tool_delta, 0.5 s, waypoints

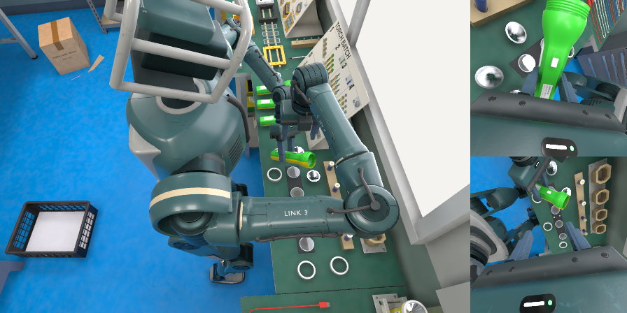R 130 693 479, -1 100 -1, 100 1 -3, 66. L 119 904 534, 5 72 -69, -69 -48 -54, 38. Base. Camera 1007, -6 86 51, 100 7 0

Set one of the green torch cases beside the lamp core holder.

R500500500500500501500 L548538504468541550493 B500500500
